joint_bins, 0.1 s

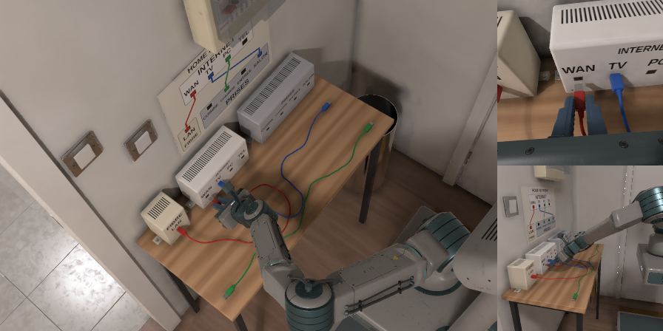R joints -73 69 -64 116 145 30 96, 634 207 61, 77 -1 -64, -1 -100 0, 14. Torso joints 515. Base. Camera 4 608 1574, 37 -32 -87, -77 -63 -10

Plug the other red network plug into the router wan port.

129 128 128 127 127 128 128 0 128 128 128 128
